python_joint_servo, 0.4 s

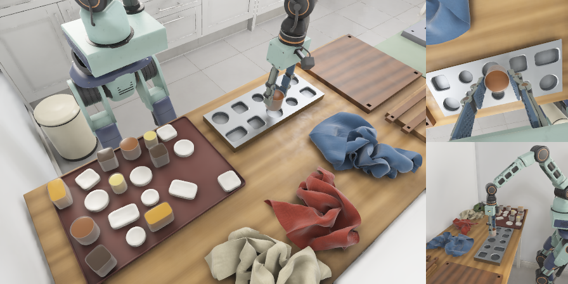R joints -39 40 -10 89 8 51 27, 494 292 103, 0 -1 -100, -1 -100 1, 51. Torso joints 400. Base. Camera 868 -256 669, -48 40 -78, 62 79 2
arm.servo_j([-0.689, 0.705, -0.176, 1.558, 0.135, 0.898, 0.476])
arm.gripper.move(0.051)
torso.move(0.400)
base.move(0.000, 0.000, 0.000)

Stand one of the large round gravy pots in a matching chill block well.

arm.servo_j([-0.706, 0.738, -0.169, 1.537, 0.142, 0.879, 0.496])
arm.gripper.move(0.041)
